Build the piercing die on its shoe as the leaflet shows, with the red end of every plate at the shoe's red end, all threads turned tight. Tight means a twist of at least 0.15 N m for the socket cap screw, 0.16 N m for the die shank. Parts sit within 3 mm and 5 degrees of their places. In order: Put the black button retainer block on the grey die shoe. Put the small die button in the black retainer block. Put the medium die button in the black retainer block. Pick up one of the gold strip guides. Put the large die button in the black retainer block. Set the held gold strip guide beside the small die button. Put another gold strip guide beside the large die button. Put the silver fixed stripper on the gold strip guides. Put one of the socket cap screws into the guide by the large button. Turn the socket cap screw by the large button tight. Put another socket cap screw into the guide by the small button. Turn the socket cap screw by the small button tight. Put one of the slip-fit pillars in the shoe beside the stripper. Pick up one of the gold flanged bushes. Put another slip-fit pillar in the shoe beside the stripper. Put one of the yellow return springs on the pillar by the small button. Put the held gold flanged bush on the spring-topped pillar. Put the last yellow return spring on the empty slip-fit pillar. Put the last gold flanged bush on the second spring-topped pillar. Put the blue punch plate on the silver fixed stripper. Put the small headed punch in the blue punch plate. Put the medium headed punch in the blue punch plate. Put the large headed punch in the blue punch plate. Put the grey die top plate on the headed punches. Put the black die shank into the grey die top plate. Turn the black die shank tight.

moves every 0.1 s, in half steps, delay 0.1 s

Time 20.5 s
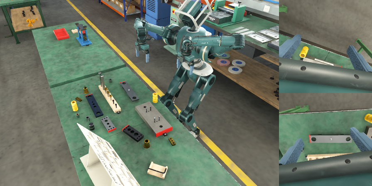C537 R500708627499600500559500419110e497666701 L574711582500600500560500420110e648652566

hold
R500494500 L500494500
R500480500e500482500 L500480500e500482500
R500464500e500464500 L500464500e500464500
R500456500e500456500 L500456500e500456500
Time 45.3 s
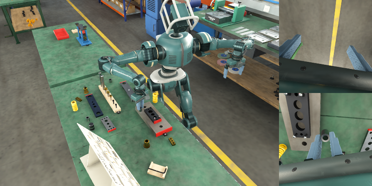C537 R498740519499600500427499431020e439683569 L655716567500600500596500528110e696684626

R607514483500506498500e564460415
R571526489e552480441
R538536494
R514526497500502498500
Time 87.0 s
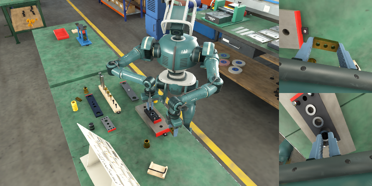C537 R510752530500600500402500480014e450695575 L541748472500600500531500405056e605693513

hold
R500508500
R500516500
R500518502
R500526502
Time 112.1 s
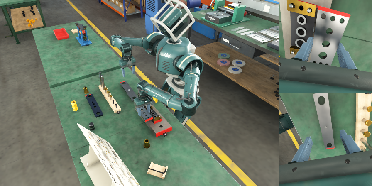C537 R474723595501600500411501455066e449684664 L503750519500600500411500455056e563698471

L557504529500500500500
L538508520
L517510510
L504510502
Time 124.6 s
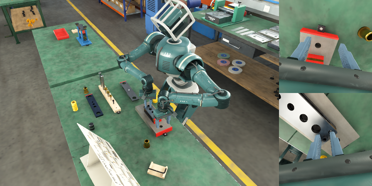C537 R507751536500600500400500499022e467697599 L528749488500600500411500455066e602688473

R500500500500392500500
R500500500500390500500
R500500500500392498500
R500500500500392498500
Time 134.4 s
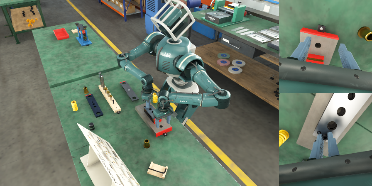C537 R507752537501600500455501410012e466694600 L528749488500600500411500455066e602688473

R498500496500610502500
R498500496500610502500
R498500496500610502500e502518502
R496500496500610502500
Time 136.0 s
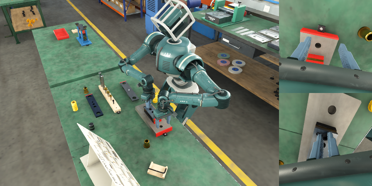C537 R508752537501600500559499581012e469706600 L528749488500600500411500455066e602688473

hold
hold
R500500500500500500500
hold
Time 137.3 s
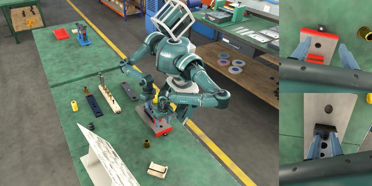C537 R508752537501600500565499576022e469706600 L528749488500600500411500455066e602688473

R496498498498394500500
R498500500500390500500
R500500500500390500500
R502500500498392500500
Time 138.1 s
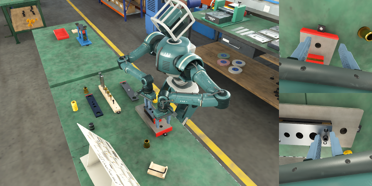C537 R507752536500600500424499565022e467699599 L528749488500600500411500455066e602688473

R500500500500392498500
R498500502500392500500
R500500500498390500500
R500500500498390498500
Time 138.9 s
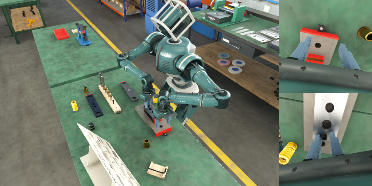C537 R507752536500600500442500418022e466694599 L528749488500600500411500455066e602688473

R500498500500390498500
R500500500500390498500
R500500500498392500500
R500500500498390500500
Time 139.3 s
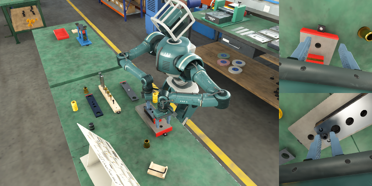C537 R507751537500600500522500402022e466692599 L528749488500600500411500455066e602688473

R500500500500392500500
R500500500500392500500
R500500500500390498500
R500500500500396498478
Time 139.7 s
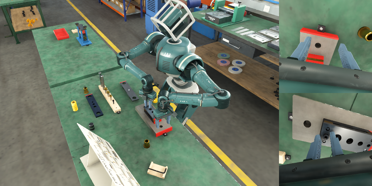C537 R507751536500600500587500451022e466691599 L528749488500600500411500455066e602688473

R500500500500434500500
R500500500500476500500
hold
hold
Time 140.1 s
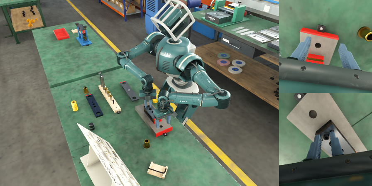C537 R507751537500600500600500500022e466690599 L528749488500600500411500455066e602688473

hold
hold
hold
R496500500500506502500
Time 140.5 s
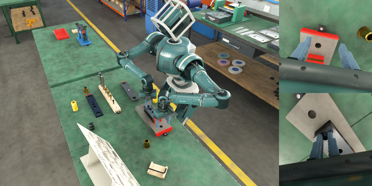C537 R508751537501600500600499500012e466690599 L528749488500600500411500455066e602688473

R496500500500542502500e500506500
R496500500500584502500
R496500500500606502500
R496500500500612502500
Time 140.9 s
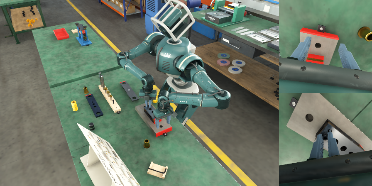C537 R507751537501600500591499459012e466691599 L528749488500600500411500455066e602689473

R496500500502612502500
R496500498502612502500
R496500498502610502500e502512500
R496500498500612502500
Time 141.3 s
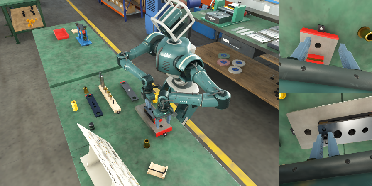C537 R507752537500600500540500409012e466692599 L528749488500600500411500455066e602689473

R496500498500610502500
R498500498500610502500
R498500498500610502500
R498500496500610502500
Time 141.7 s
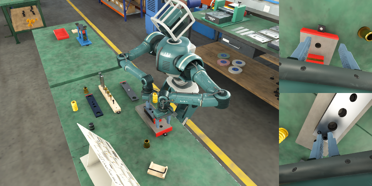C537 R507752537500600501459501409012e467694599 L528749488500600500411500455066e602688473

R496500496500612500500
R496500496500612500500
R496500496500612502500e502512500
R496500496500610502500
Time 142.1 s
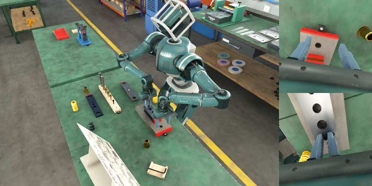C537 R507752537501600501405501469012e467696600 L528749488500600500411500455066e602688473

R496500496500612502500
R496500496500612502500
R494500497500610502500
R494500497500612502500e502516502
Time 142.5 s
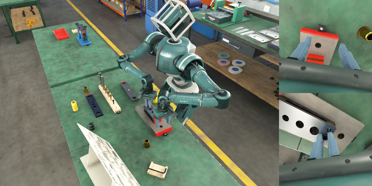C537 R508752537501600501413501549012e467698600 L528749488500600500411500455066e602688473

R494500497500612502500
R494500497500610502500
R494500497502610504500
R494500499502612502500
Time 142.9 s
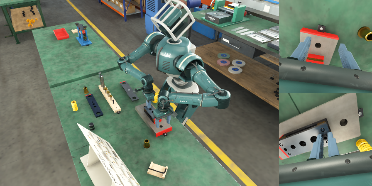C537 R508752537501600500488500599012e468702600 L528749488500600500411500455066e602688473

R494500499500612502500
R494500499500606502500e506518499
R494500499500570502500
R494500499500528502500
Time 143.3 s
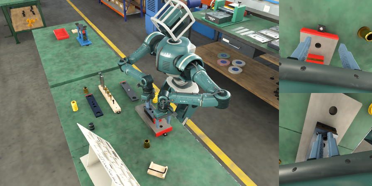C537 R508752537501600500561499579012e468706600 L528749488500600500411500455066e602688473

hold
hold
R500500500500500500500
hold
hold
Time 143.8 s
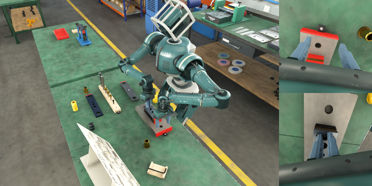C537 R508752537501600500566499576012e468706600 L528749488500600500411500455066e602688473

hold
R500500500500500500510
hold
hold
hold
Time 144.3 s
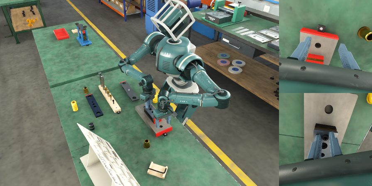C537 R508752537501600500566500576022e468706600 L528749488500600500411500455066e602688473

R498500500500486502500
R496500498500446502500
R496498498500408500500
R498498498500394500500
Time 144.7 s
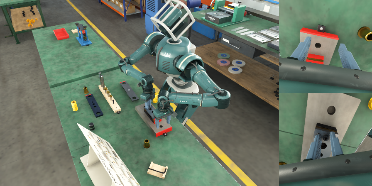C537 R507752537500600500550500586022e468705600 L528749488500600500411500455066e602688473

R500500500498392500500
R500500500498392500500
R500500500500392500500
R500500500500390500500
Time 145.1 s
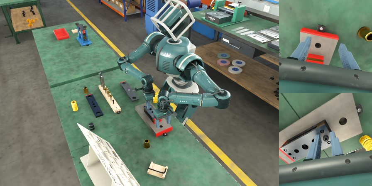C537 R507752536500600500471500596022e467701600 L528749488500600500411500455066e602688473

R500500500500390498500
R500500500500392498500
R500498500498392500500
R500500500498390500500
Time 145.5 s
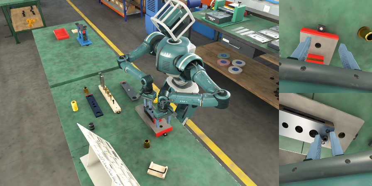C537 R507752536500600501410500543022e467698600 L528749488500600500411500455066e602688473

R500500500500390500500
R500500500500390500500
R500500500500392498500
R500500500500392498500
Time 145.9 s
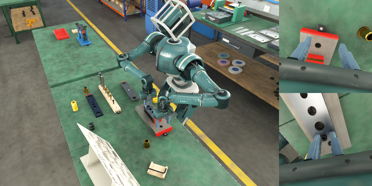C537 R507752536500600500412500452022e467694599 L528749488500600500411500455066e602688473

R500500500498392500500
R500500500498390500500
R500500500500390500500
R500500500500390500500
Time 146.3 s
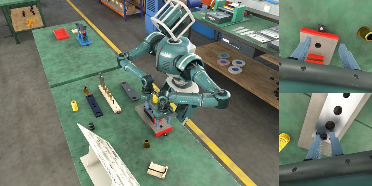C537 R507752536500600500476500403022e466693599 L528749488500600500411500455066e602688473

R500500500500392498500
R500500500500392498500
R500500500500390500500
R500500500498390500500
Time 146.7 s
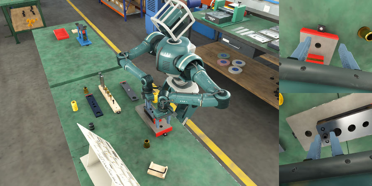C537 R507752536500600500547500412022e466692599 L528749488500600500411500455066e602688473

R500500500498390500500
R500500500500392500500
R500500500500406500478
R500500500500448500500
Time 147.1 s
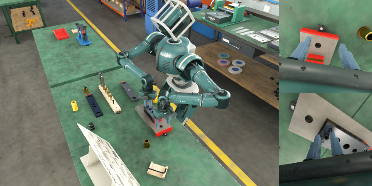C537 R507752536500600500597500476022e466690599 L528749488500600500411500455066e602688473

R500500500500482500500
hold
R496500500500516500500
R496500500500558500500e500508500
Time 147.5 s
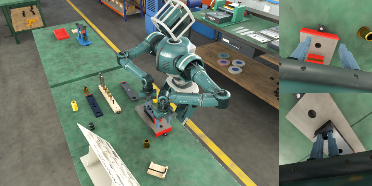C537 R508752536500600500600500500012e466690599 L528749488500600500411500455066e602688473

R496500500502594502500
R496500500502608502500
R496500500500608502500
R496500500500610502500
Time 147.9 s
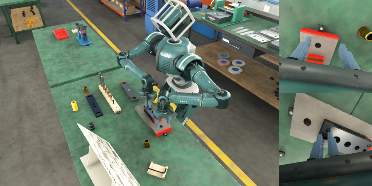C537 R507752536500600500577500436012e466691599 L528749488500600500411500455066e602688473

R496500500500608500500
R498500498500608500500e498512504
R498500498502610502500
R498500498500608502500
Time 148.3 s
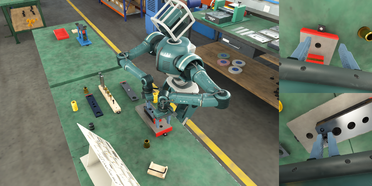C537 R507752537500600500516500401012e466693599 L528749488500600500411500455066e602688473

R498500498500610502500
R498500496500610500500
R498500496500608500500
R498500496500610502500
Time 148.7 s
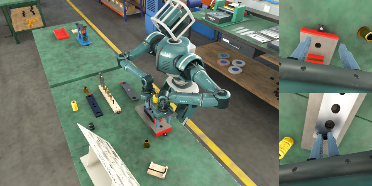C537 R507752537500600501438501421012e467694599 L528749488500600500411500455066e602688473

R498500496500610502500
R497500494498610502500e502512500
R495500494498608502500
R495500494500610502500
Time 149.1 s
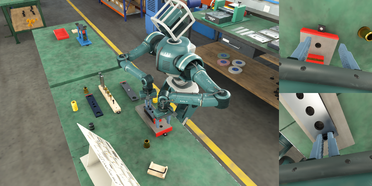C537 R508752537500600501400500491012e467696599 L528749488500600500411500455066e602688473

R495500494500608502500
R493500495498608502500
R493500495498596502500
R493498495498556502500
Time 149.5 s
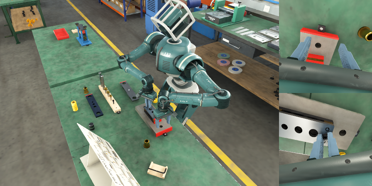C537 R508752537501600501432500573012e467699600 L528749488500600500411500455066e602688473

R494498497498518502500
hold
hold
R494498497500544502500e502514502
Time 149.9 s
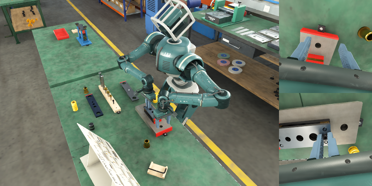C537 R508752537501600500444500583012e467699600 L528749488500600500411500455066e602688473

R494498497500580502500
R494498497500558502500
hold
hold
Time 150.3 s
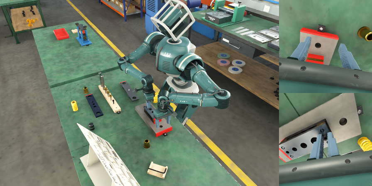C537 R507752537501600501478500597012e468701600 L528749488500600500411500455066e602688473

hold
R496498498498528502500
R496498498498552502500
R498498498500538500500
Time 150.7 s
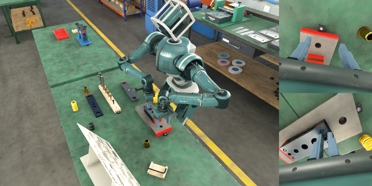C537 R507752537500600500487500599012e468702600 L528749488500600500411500455066e602688473

hold
hold
R498498498500502500511
hold
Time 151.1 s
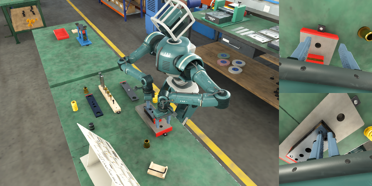C537 R507752537500600500503500600012e468702600 L528749488500600500411500455066e602688473

hold
hold
R502496500
R500478500
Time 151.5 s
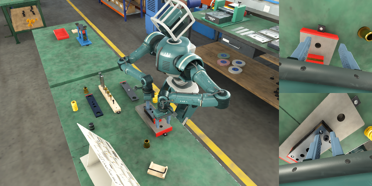C537 R507752536500600500504500600023e468702600 L528749488500600500411500455066e602688473

R499456506
R493438531
R484432558e460446540 L498496502500498500463
R476438587e450444561 L495482507500496500500
